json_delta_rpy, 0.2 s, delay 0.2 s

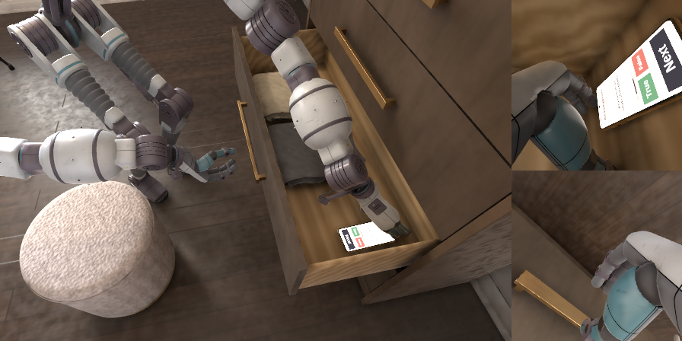R 487 -2 489, 50 87 -7, -3 -6 -100, 50, tips 21 22 153, 30 93 154, 5 93 154. L 973 120 421, 22 54 -81, -93 37 0, 92, tips 21 -2 153, 30 -115 154, 6 -114 154. Camera 869 -420 1231, -32 47 -82, 83 56 -1

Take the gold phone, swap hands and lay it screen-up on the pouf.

{"right": {"position": {"x": -0.1, "y": 0.7, "z": 0.0}}, "left": {"position": {"x": -16.8, "y": -7.1, "z": 0.2}, "rotation": {"roll": -3.1, "pitch": 1.6, "yaw": -2.6}, "index": {"index_x": 0.8, "index_y": 1.7, "index_z": 0.1}}}
